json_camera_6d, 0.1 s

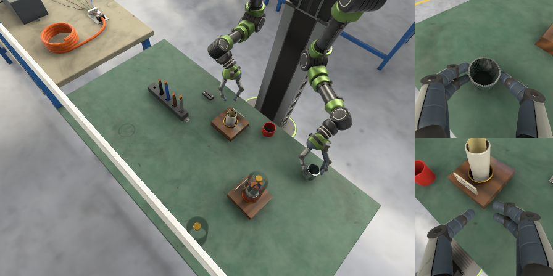R 110 -195 1250, -4 96 29, -100 -4 -2, 31, tips 0 -25 145, 12 24 147, -12 24 146. L 443 131 1087, -13 98 17, -99 -14 5, 49, tips 0 34 146, 12 -33 147, -12 -32 147. Base. Camera 1039, 3 -51 -86
{"right": {"position": [0.110, -0.195, 1.250], "rotation": [0.009, 0.288, -0.958, -0.999, -0.038, -0.021], "gripper": 0.031, "thumb": [0.000, -0.025, 0.145], "index": [0.012, 0.024, 0.147], "middle": [-0.012, 0.024, 0.146]}, "left": {"position": [0.443, 0.131, 1.087], "rotation": [-0.071, 0.157, -0.985, -0.989, -0.139, 0.049], "gripper": 0.049, "thumb": [0.000, 0.034, 0.146], "index": [0.012, -0.033, 0.147], "middle": [-0.012, -0.032, 0.147]}, "base": [0.000, 0.000, 0.000]}

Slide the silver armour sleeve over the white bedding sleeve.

{"right": {"position": [0.110, -0.195, 1.250], "rotation": [0.009, 0.288, -0.958, -0.999, -0.038, -0.021], "gripper": 0.031, "thumb": [0.000, -0.025, 0.145], "index": [0.012, 0.024, 0.147], "middle": [-0.012, 0.024, 0.146]}, "left": {"position": [0.443, 0.131, 1.087], "rotation": [-0.071, 0.157, -0.985, -0.989, -0.139, 0.049], "gripper": 0.031, "thumb": [0.000, 0.014, 0.140], "index": [0.012, -0.018, 0.144], "middle": [-0.012, -0.017, 0.144]}, "base": [0.000, 0.000, 0.000]}
